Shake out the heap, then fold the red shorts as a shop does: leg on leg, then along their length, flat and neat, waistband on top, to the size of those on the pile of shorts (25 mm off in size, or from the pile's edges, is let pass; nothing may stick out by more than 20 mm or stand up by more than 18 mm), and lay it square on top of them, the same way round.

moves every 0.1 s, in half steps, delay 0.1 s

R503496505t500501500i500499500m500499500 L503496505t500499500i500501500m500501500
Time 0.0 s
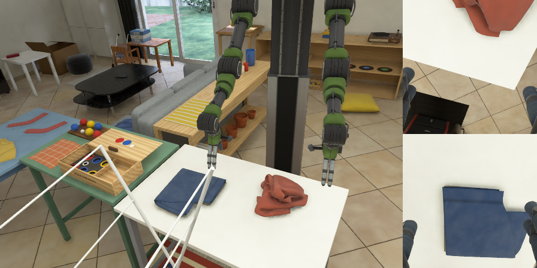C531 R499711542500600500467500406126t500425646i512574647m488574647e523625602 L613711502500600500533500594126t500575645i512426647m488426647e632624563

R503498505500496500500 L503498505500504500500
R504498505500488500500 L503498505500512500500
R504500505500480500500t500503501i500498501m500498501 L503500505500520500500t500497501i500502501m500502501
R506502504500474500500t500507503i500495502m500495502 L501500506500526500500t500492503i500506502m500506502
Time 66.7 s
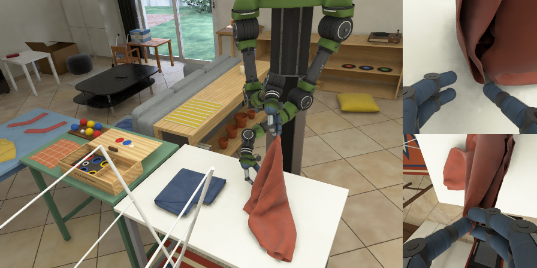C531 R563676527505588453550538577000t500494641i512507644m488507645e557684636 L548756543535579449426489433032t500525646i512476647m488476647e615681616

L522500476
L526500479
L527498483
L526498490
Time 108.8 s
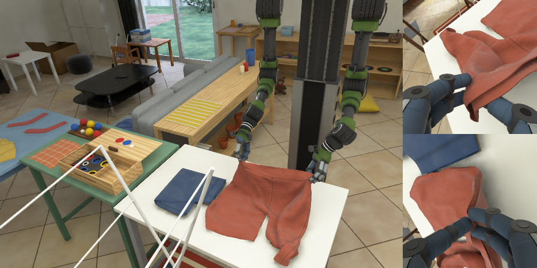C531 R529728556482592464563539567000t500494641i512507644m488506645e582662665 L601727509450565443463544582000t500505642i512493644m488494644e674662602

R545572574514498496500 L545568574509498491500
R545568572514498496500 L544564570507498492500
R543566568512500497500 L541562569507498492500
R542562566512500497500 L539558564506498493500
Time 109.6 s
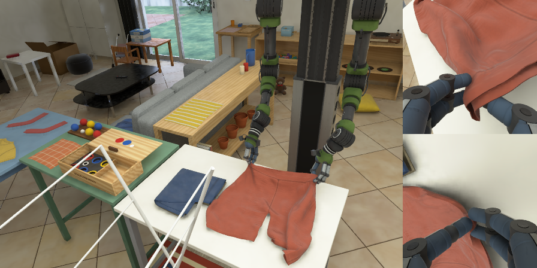C531 R543750578487596476564526572000t500494641i512507644m488506645e586660677 L615748531457573447465541584000t500505642i512493644m488494644e681661615

R533546551510500498500 L529540548506498495500
R529542548508500498500 L527536545505500496500
R527536543506500499500 L525532539505500496500
R518524529 L518522529
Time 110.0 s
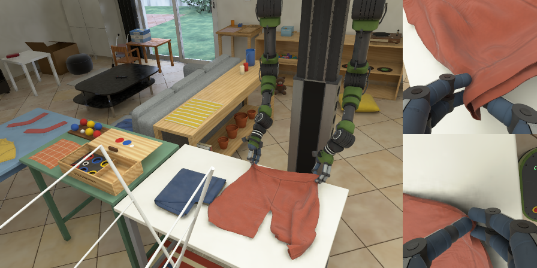C531 R548756585488597480564523574000t500494641i512507644m488506645e585660679 L619754538459575449465539585000t500505642i512493644m488494644e682660617

L509512515
R503506507502500499500
R502502504
hold
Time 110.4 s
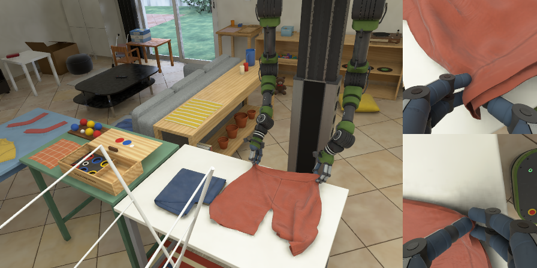C531 R550759588489598482564521574000t500494641i512507644m488506645e585660680 L621757541460577450466539586000t500505642i512493644m488494644e682660618

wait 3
R500500500
L500500500
R502500499
R502500499
hold
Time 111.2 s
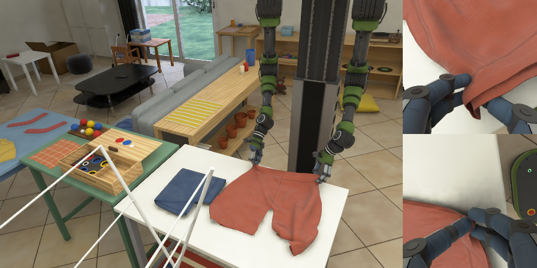C531 R550759588489598482564521574000t500494641i512507644m488506645e585660680 L621757541460577450466539586000t500505642i512493644m488494644e682660618

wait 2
R498490496498500501500 L498490496
R496480491 L496480491498500501500
R491466486496500502500 L492468484496500502500
R489456481494500501500 L490460478495500504500
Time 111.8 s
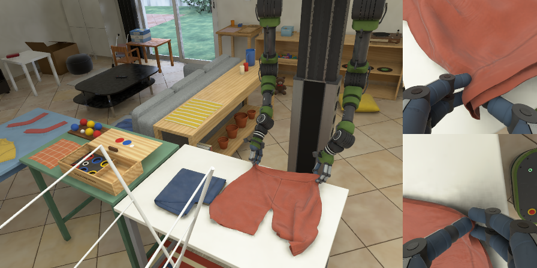C531 R550758587489598482564521574000t500494641i512507644m488506645e585660680 L621755540460576449466539586000t500505642i512493644m488494644e682660618

R486446475492500502500 L489448472495500504500
R486438469490500502500 L487442467495500504500
R483428464489500505500 L482432462494500505500
R481420458489502505500 L480426457493500508500
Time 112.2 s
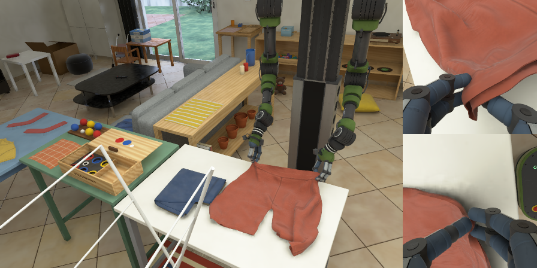C531 R548751584488597478564524573000t500494641i512507644m488506645e586659681 L619749536459575448465540585000t500505642i512493644m488494644e682660619

R477414456486502504500 L478418453493500508500
R475408452486502504500 L476412449493500508500
R473402446485500505500 L474408444491500509500
R471396443485500505500 L470404441491500509500
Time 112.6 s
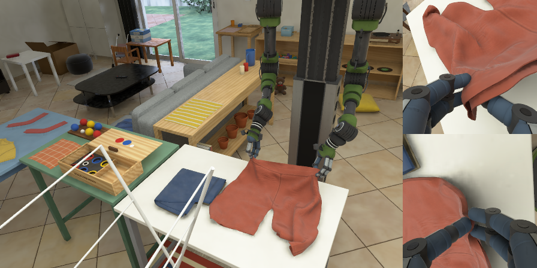C531 R544737576485595471564531571000t500494641i512507644m488506645e587659682 L615735528456571445463542583000t500505642i512493644m488494644e681660617

R469392439485500505500 L469400437489500510500
R469390437483502506500 L468396436489502510500
R467386434483502506500 L466392432489502510500
R463384431481502507500 L465390430490502511500
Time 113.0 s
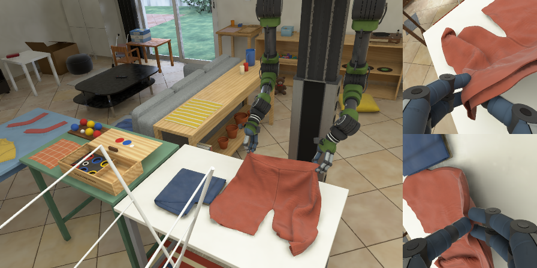C531 R540722568483592465563538568000t500494641i512507644m488506645e586660679 L611722520453566442462544581000t500505642i512493644m488494644e680661614

R462382427481500507500 L463390427490500511500
R462382427481500507500 L463390425490500511500
R460382424481502507500 L462388423488500512500
R460382424481502507500 L462388423487500510500
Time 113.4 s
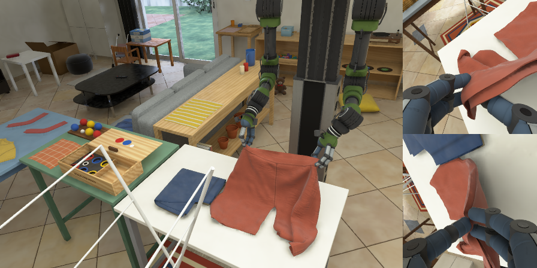C531 R533703555480587455562547563000t500494641i512507644m488506645e584661671 L604703507448559438459546579000t500505642i512493644m488494644e675662605

R457382423480500505500 L461388421487500510500
R457384423480498505500 L459390422489500510500
R456386421479498503500 L458392420489500510500
R456388419479498503500 L458394420489500510500
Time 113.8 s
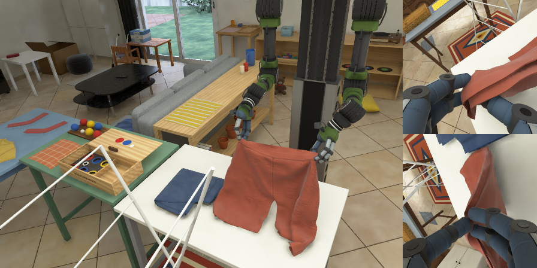C531 R526685542477581447560555558000t500494641i512507644m488506645e580662660 L597686494445553435457549576000t500505642i512493644m488494644e670662593

R456390419479498503500 L458396420490500511500
R454392420479498503500 L458398420490500511500
R455396422479498503500 L459402422491500509500
R456400424479498503500 L460406424491500509500
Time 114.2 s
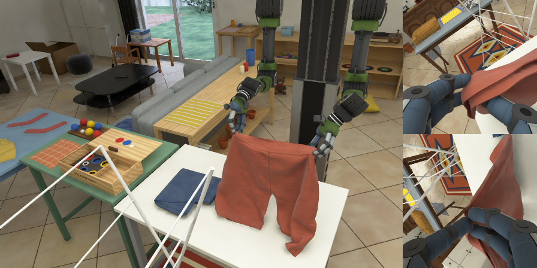C531 R519668529477575438559561552000t500494641i512507644m488506645e575661647 L590671481443546432454550573000t500505641i512493644m488494644e664660580

R456404425481498502500 L461410426491500509500
R457408427482498504500 L461414430491500509500
R458414429484498503500 L462418432491500509500
R460418433484498503500 L463422435491500509500
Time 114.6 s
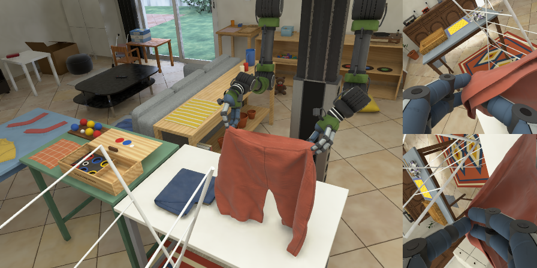C531 R512654517477568431557567547000t500494641i512507644m488506645e569659635 L584657470441541430452552571000t500505641i512493644m488494644e658656568

R463424435484498503500 L467428438493500508500
R466430441486498502500 L468434442493500508500
R468436446486498502500 L471438447494500505500
R470442450487498501500 L474444453494500505500
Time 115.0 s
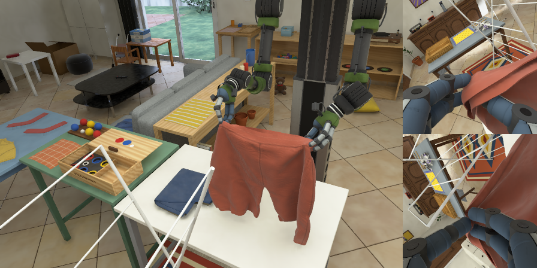C531 R507644507476563426556571543000t500494641i512507644m488506645e565656628 L579648461439536429450552569000t500505641i512493644m488494644e655652560

R473448457487500501500 L479450459494500505500
R476454463489500501500 L481458465
R481462469 L484464470495498504500
R485470476494500501500 L487472477
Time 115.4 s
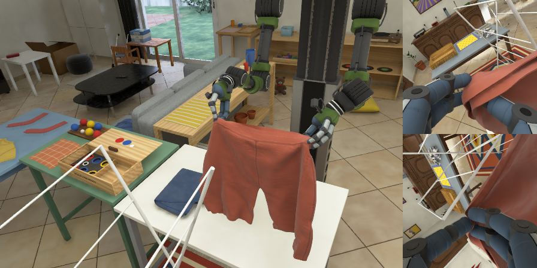C531 R502635499477558422555574538000t500494641i512507644m488506645e560651619 L575639452439532428449553568000t500505641i512493644m488494644e651647552

R491480486 L491480486
L496488495498500501500
hold
L502496504
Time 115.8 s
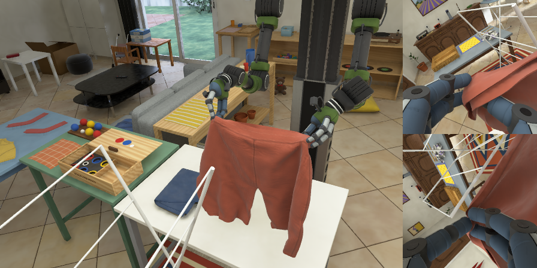C531 R500632496477557421555575537000t500494641i512507644m488506645e559650617 L573636450439531427448553567000t500505641i512493644m488494644e650646550

hold
hold
hold
hold
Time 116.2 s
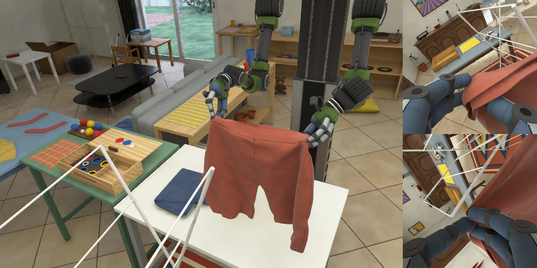C531 R500632496476556421555575537000t500494641i512507644m488506645e559650617 L573636450439531427448553567000t500505641i512493644m488494644e650645550

R500496504
hold
hold
hold
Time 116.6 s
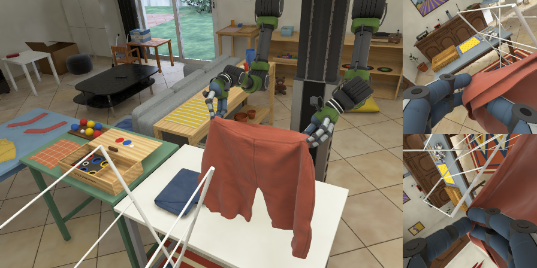C531 R500632496476556421555575537000t500494641i512507644m488506645e559650617 L573636450439531427448553567000t500505641i512493644m488494644e650645550

hold
hold
hold
hold
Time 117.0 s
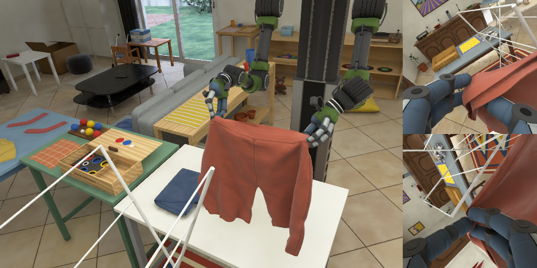C531 R500632496476556421555575537000t500494641i512507644m488506645e559650617 L573636450439531427448553567000t500505641i512493644m488494644e650645550

hold
hold
hold
hold
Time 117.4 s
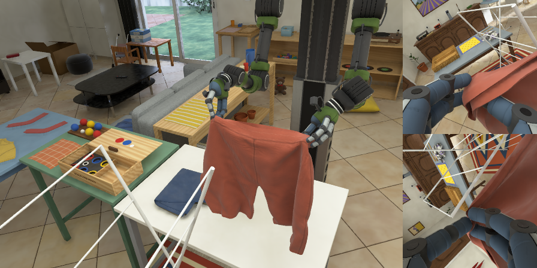C531 R500632496476556421555575537000t500494641i512507644m488506645e559650617 L573636450439531427448553567000t500505641i512493644m488494644e650645550

hold
hold
hold
R498500501 L499498503
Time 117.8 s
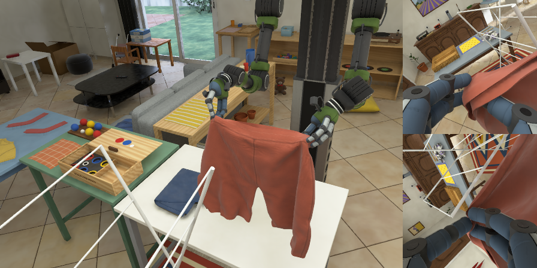C531 R500632496476556421555575537000t500494641i512507644m488506645e559650617 L573636450439531427448553567000t500505641i512493644m488494644e650645550

R496502497 L496502497
R490506489 L493506490
R487510482498500501500 L488512484
R482516475 L484518475
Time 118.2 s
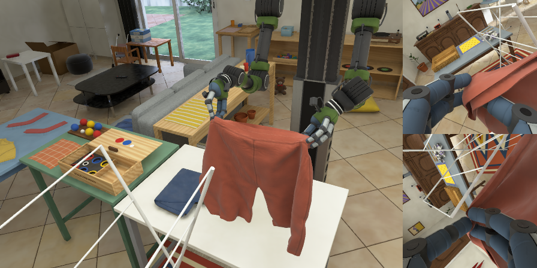C531 R499632495476556421555575537000t500494641i512507644m488506645e558649616 L572637449439531427448553567000t500505641i512493644m488494644e649645549

R479520470 L478520468
R477524464 L477524464
R475526461 L476526463
R475526461 L475526461
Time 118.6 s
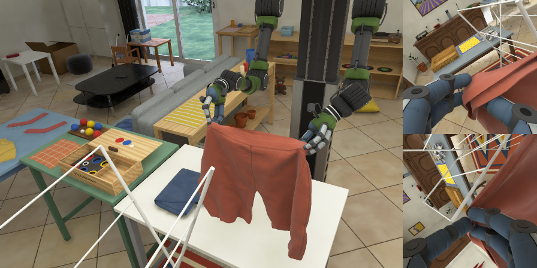C531 R496635490476556421555575537000t500494641i512507644m488506645e557648614 L569640444439531427448553567000t500505641i512493644m488494644e648643547

R475526461 L474528459
R473524462 L475526461
R476524463 L476526463
R478522468 L478522468
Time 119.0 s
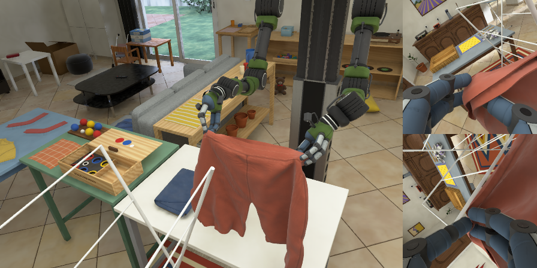C531 R492640484476556421555575537000t500494641i512507644m488506645e554644609 L565645438439531427448553567000t500505641i512493644m488494644e646639543

R481518474498498501500 L483518473
R486514480 L486512480
R490508487 L491508486
hold
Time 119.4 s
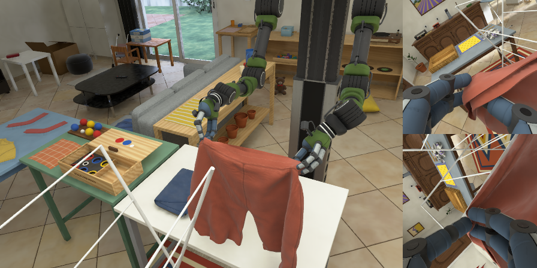C531 R489644478477556420554575537000t500494641i512507644m488506645e551640605 L561649432439531427448553567000t500505641i512493644m488494644e643634538

hold
R499498503 L501498502
hold
hold
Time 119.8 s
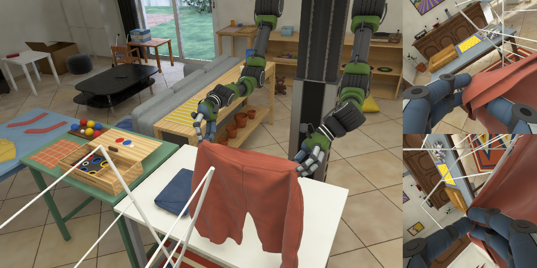C531 R488644477477556420554576537000t500494641i512507644m488506645e551640605 L561649431439531427448553567000t500505641i512493644m488494644e643633538

hold
hold
hold
hold
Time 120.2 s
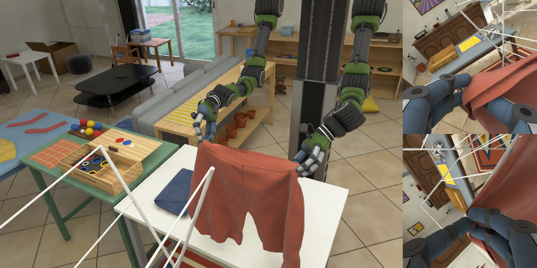C531 R488644477477556420554576537000t500494641i512507644m488506645e551640604 L561649431439531427448553567000t500505641i512493644m488494644e643633538

hold
hold
hold
hold
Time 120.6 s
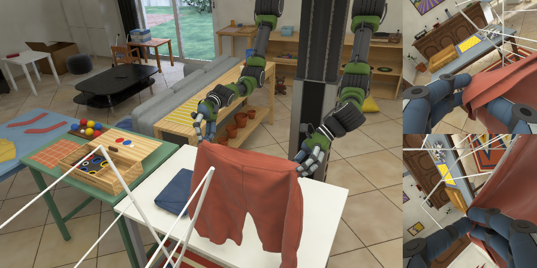C531 R488644477477556420554576537000t500494641i512507644m488506645e551640604 L561649431439531427448553567000t500505641i512493644m488494644e643633538

hold
hold
R501496506
hold
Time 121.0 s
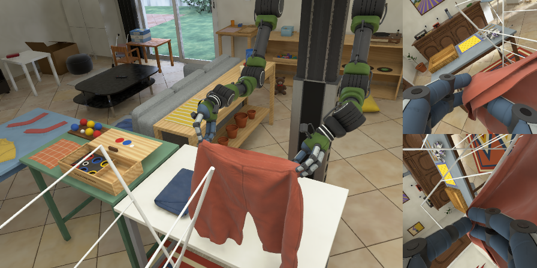C531 R488644477477556420554576537000t500494641i512507644m488506645e551640604 L561649431439531427448553567000t500505641i512493644m488494644e643633538

hold
R500496504
hold
hold
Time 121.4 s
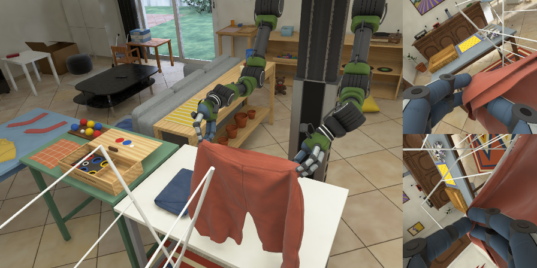C531 R488644477477556420554576537000t500494641i512507644m488506645e551640605 L561649431439531427448553567000t500505641i512493644m488494644e643633538

hold
hold
hold
hold
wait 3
